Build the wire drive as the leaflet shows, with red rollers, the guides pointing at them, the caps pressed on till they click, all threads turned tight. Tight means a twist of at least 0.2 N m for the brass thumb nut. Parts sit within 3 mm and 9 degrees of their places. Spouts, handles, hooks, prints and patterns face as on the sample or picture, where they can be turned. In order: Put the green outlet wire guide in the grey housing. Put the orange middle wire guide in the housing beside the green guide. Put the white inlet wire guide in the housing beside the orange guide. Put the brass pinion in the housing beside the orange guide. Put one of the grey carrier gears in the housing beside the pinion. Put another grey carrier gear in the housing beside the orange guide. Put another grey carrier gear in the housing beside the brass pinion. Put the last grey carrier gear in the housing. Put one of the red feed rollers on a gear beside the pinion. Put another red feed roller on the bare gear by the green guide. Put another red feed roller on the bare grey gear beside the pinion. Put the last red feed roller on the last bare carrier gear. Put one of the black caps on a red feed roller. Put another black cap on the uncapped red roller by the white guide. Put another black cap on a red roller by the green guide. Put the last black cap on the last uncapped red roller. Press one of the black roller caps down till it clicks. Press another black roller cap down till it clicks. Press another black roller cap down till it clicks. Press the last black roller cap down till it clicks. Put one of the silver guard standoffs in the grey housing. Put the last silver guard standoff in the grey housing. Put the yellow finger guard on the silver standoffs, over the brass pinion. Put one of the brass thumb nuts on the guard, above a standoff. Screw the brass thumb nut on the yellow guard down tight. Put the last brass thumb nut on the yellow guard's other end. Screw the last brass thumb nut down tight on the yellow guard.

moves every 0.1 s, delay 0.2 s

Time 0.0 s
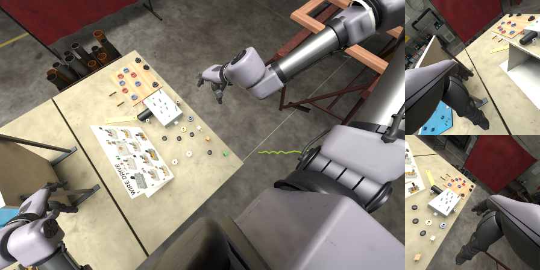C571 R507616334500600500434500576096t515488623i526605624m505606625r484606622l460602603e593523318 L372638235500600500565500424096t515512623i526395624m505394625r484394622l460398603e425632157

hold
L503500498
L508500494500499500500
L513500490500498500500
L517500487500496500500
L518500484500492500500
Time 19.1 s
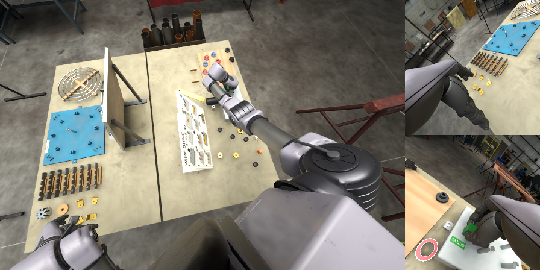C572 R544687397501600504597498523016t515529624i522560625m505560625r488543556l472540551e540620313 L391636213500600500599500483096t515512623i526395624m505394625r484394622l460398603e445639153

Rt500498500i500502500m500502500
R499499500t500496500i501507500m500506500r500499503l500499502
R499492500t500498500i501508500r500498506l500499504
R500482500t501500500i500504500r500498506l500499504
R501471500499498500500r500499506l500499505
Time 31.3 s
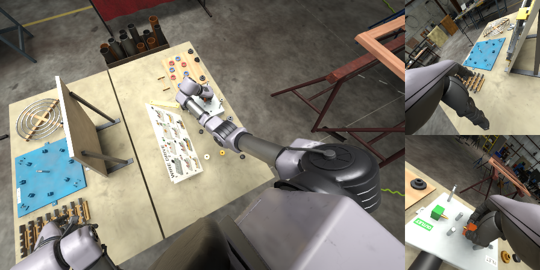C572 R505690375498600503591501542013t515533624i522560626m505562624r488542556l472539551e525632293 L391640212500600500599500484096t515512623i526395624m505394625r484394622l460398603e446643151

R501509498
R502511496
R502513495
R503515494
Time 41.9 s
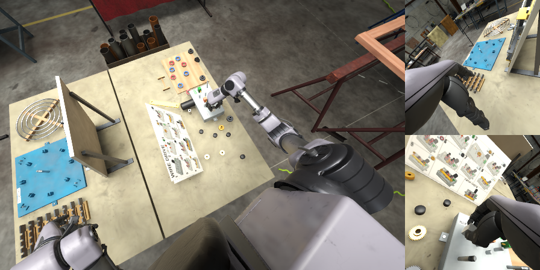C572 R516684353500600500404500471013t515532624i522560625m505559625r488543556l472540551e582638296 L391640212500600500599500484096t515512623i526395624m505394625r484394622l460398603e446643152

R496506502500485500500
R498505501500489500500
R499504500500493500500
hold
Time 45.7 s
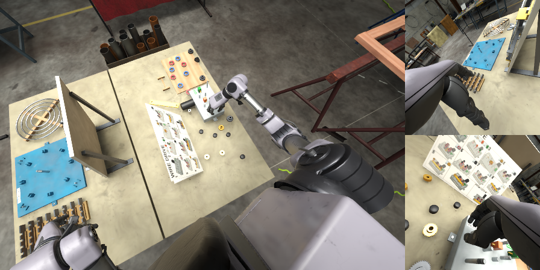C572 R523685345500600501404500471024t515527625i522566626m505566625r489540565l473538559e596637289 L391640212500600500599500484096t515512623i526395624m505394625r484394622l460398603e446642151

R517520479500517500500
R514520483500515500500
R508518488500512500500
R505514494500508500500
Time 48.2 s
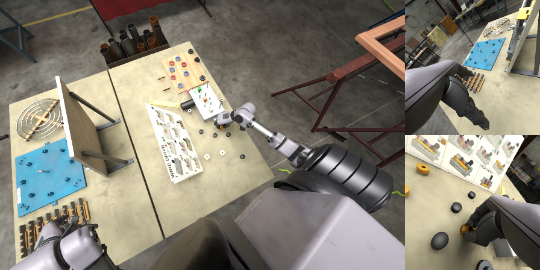C572 R531706331500600500400500506018t515529625i522560627m505564625r489540566l473538559e604640270 L391640212500600500599500484096t515512623i526395624m505394625r484394622l460398603e446643151

R500495500t502522493i499489496m500491496r500500497
R499486500500502500500i499487495m500493497r500500497l500500498
R497474502500505500500t502518494i499484495r500500497l500500498
R494462506501510500500r500500497l500500498
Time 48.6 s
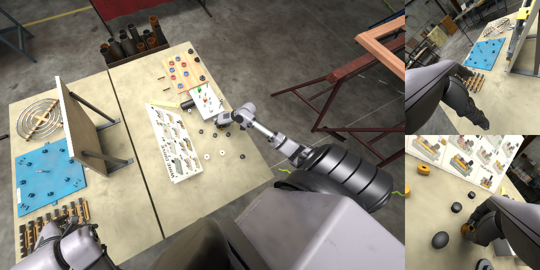C572 R531703331500600500400500507013t515534624i522563626m505559623r489540562l473538556e605639270 L391640212500600500599500484096t515512623i526395624m505394625r484394622l460398603e446643151

R489457512501515500500r500500497l500500498
R485460519500518500500
R482468527500518501500t503518494r500501497l500501498
R481474535500518500500
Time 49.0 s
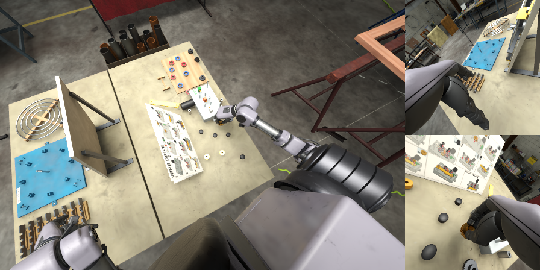C572 R527687336501600500404501527012t514533624i522562627m505559623r489540559l473538554e608637273 L391640212500600500599500484096t515512623i526395624m505394625r484394622l460398603e446642151

R480479542500519500500
R481485548500518500500i499484494m500495499r500501499l500501498
R482491551500518500500
R484497553500517500500
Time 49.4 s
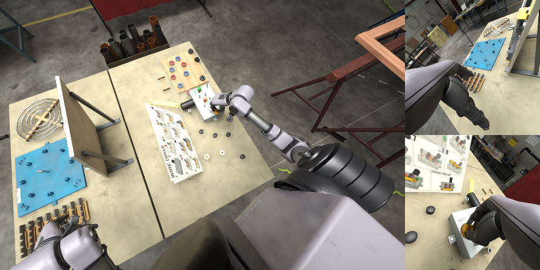C572 R520678352500600500414500551012t515533624i522562627m505559623r488542556l473539552e593642280 L391640211500600500599500484096t515512623i526395624m505394625r484394622l460398603e446643151

R486505549501515500500
R489513545501514499500
R492517533501512499500t502519494m500493497r500501500l500501500
R495518519501508500500
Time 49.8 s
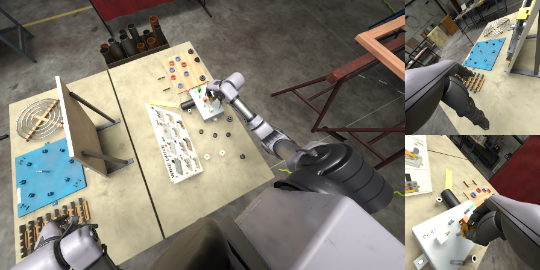C572 R514680373500600499428501569011t515534624i522559625m505559624r488542556l472539551e574643290 L391640212500600500599500484096t515512623i526395624m505394625r484394622l460398603e446643152

R498515509501505500500
R500509503
hold
hold
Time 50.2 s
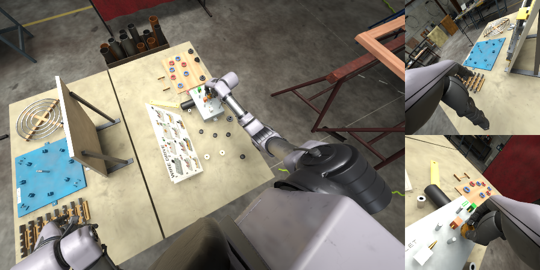C572 R512685378500600499434501575010t514534624i522559625m505559624r488543556l472540551e568643291 L391640212500600500599500484096t515512623i526395624m505394625r484394622l460398603e446643151

hold
R500502499501500500500
R501505499
R501506499
R501506500
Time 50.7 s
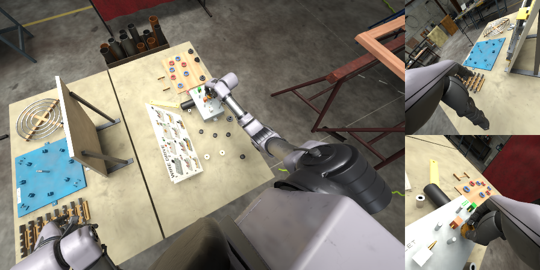C572 R512686378500600500434500575010t514534624i522559625m505559624r488543556l472540551e568644290 L391640212500600500599500484096t515512623i526395624m505394625r484394622l460398603e446643151

R500508500
R500510500
R500509499
Rt504520493i499489496m500493496
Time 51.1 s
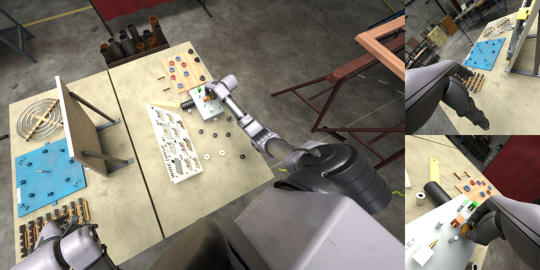C572 R512689378500600501434499575010t514533624i521559625m505559624r488543556l472540551e568644289 L391640212500600500599500484096t515512623i526395624m505394625r484394622l460398603e446642151

hold
hold
R500505499
R500508499
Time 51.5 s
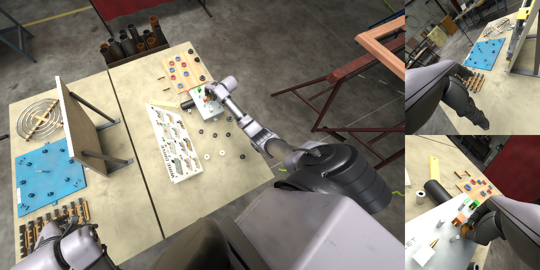C572 R512690378500600501434499575010t515533625i521559625m505558623r488543556l472540551e568644289 L391640212500600500599500484096t515512623i526395624m505394625r484394622l460398603e446643151

R501509498
R501509498
R501510498
R501511497
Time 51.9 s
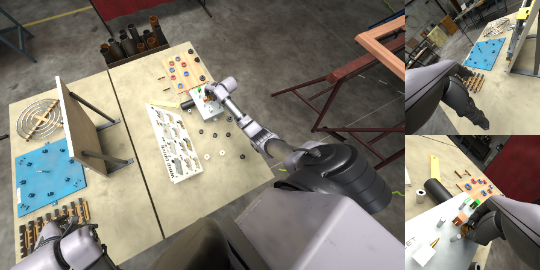C572 R512692378500600501434499575010t515533625i521559625m505558623r488543556l472540551e567644289 L391640212500600500599500484096t515512623i526395624m505394625r484394622l460398603e446643151

R501511497
R501514496t502520492m500494498
hold
hold
R501507497t502516495i499492497m500496498
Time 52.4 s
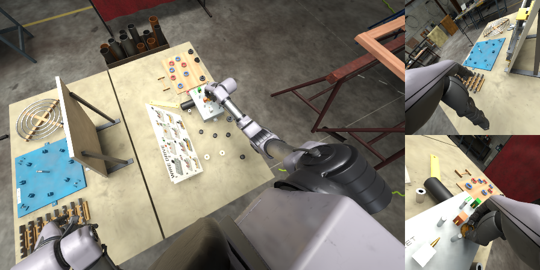C572 R512693378500600501434499575011t515532624i521558625m505558623r488543556l472540551e567644289 L391640212500600500599500484096t515512623i526395624m505394625r484394622l460398603e446643151

R501502498t501506499i500498500m500499500
R501500499t500499500i500501500m500501500
hold
Rt500499500m500501500
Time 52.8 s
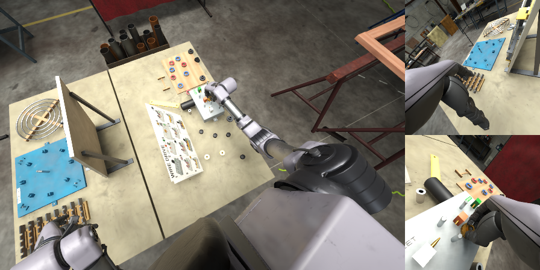C572 R512692378500600501434500575013t515532624i522559625m505559624r488543556l472540551e567644289 L391640212500600500599500484096t515512623i526395624m505394625r484394622l460398603e446643151

Rt500499500i500501500
Rt500497500i500503500m500503500
R500499499
R500492499i500503500m500503500
R500483500500502500500i500503500m500501500r500499502l500499502
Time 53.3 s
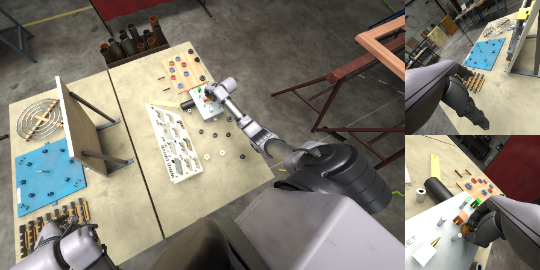C572 R512692378500600501434500575019t515528624i522562625m505562624r488543556l472540551e567644289 L391640212500600500599500484096t515512623i526395624m505394625r484394622l460398603e446643151

R500475501500507500500i500502500r500498504l500498503
R500473501500512500500m500501501r500498506l501498505
R499476500500514500500r500498506l500499505
R500483500500513500500m500502501r500499505l500499505
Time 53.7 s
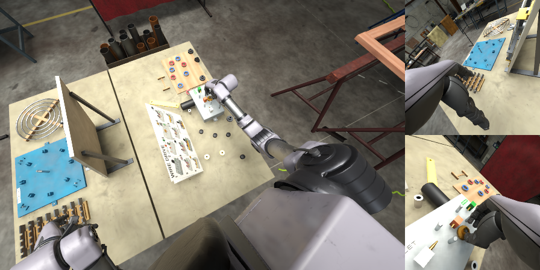C572 R512683378500600501441499581021t515528624i522565625m505564624r488541560l473538554e568644289 L391640212500600500599500484096t515512623i526395624m505394625r484394622l460398603e446642151

R500490500500510500500t500501500
R500494500500507500500r500500502
R500498500500504499500
hold
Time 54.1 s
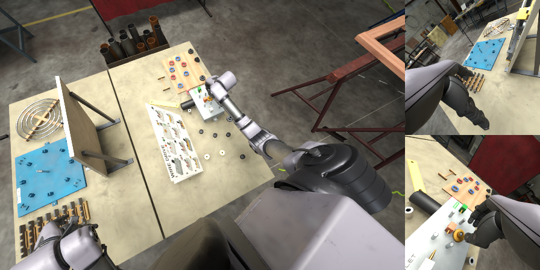C572 R512678378500600501454499589022t515528624i522565625m505565625r489540565l473537559e565645288 L391640212500600500599500484096t515512623i526395624m505394625r484394622l460398603e446643151

R500500500500500500500
hold
R500500500
hold
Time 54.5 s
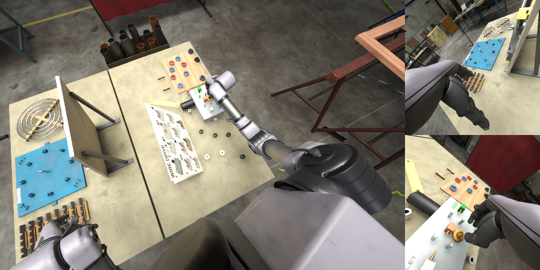C572 R513678378500600501456500590021t515529624i522565625m505565625r489540566l473537559e565645288 L391640212500600500599500484096t515512623i526395624m505394625r484394622l460398603e446643151

hold
hold
R499501499
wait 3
B500499501
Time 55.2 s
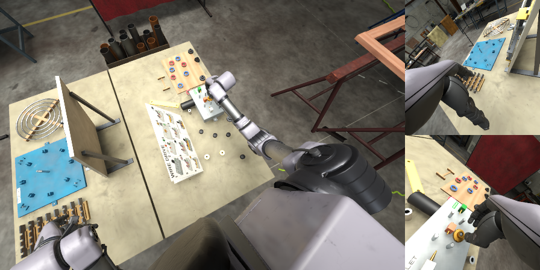C572 R512678378500600501455499590021t515529624i522565625m505565625r489540566l473537559e565645288 L391640212500600500599500484096t515512623i526395624m505394625r484394622l460398603e446643151

B501495505
B503488514
B506478524
R501499502 B510468535
B512459544
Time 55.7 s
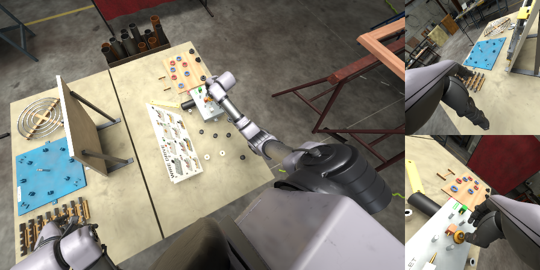C572 R514676382500600501455500589022t515529624i522565625m505565625r489540566l473537559e568643294 L394638214500600500599500484096t515512623i526395624m505394625r484394622l460398603e452640155

B514453552
B517446560
B519440566
B520437569
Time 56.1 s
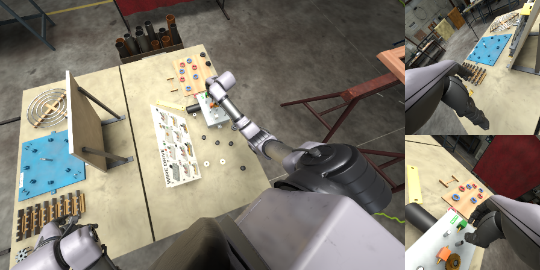C572 R507678383500600501452500588021t515529624i522565625m505565625r489540566l473537559e562644299 L391639213500600500599500487096t515512623i526395624m505394625r484394622l460398603e452642155

B521434573
B523432576
B522433575
B522432575
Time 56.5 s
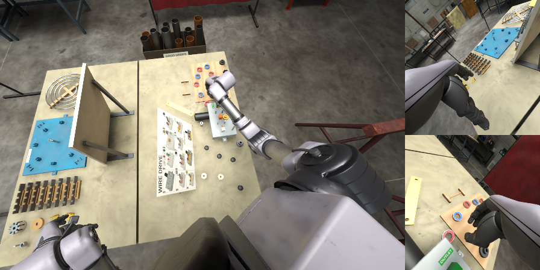C572 R508675382501600501451500587021t515529624i522565625m505565625r489540566l473537559e564642299 L395637210500600500599500488096t515512623i526395624m505394625r484394622l460398603e456640153

B521436571
B520440566
B518444563
B515450556
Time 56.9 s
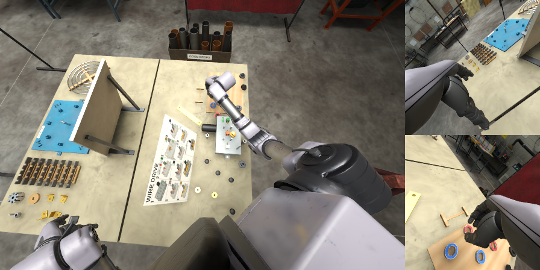C572 R508682383501600501451500587021t515529624i522565625m505565625r489540566l473537559e564649299 L395644211500600500599500488096t515512623i526395624m505394625r484394622l460398603e456646154

B513457548
B510466537
B508474529
B506484519
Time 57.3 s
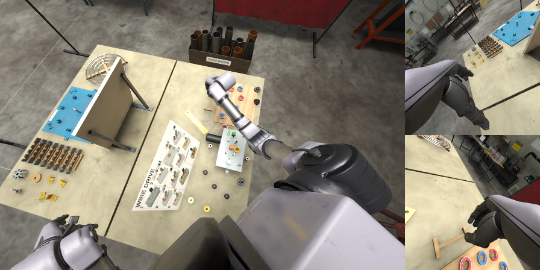C571 R509679386501600501453500588021t515529624i522565625m505565625r489540566l473537559e564646299 L393641216500600500599500487096t515512623i526395624m505394625r484394622l460398603e452643158

B503493509
hold
hold
hold
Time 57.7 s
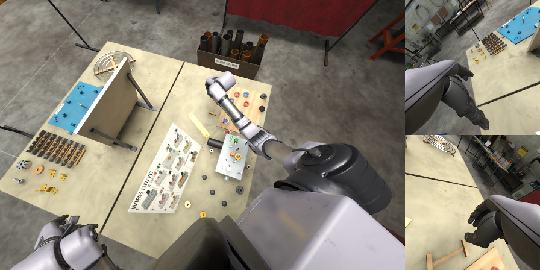C571 R512675381500600501456500590021t515529624i522565625m505565625r489540566l473537559e564641290 L390636215500600500599500483096t515512623i526395624m505394625r484394622l460398603e445639154

hold
hold
hold
R508500501500503500500t500496500i500504500m500503500
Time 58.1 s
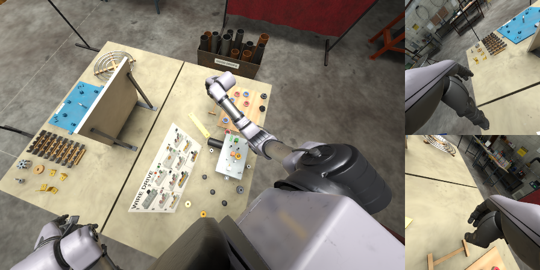C571 R512675380500600501456500590021t515529624i522565625m505565625r489540566l473537559e564641290 L390637215500600500599500483096t515512623i526395624m505394625r484394622l460398603e445639154

R517501502500507500500t500494500i501506500m500506500
R533502503500510500500m500505500
R545503505500512500500
R554504506500513500500
